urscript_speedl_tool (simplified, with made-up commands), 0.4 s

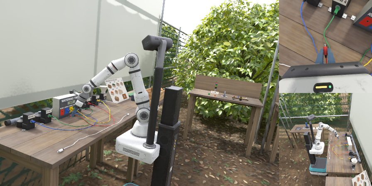R -429 518 1446, -42 91 -6, -14 0 99, 13. Base. Camera 620, 2 21 98, 99 -11 0

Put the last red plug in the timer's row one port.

speedl(in_tool([0.045, 0.197, 0.052, -0.38, 0.01, 0.84]), a=5)
rq_move(254)
set_base([0.000, 0.000, 0.000])
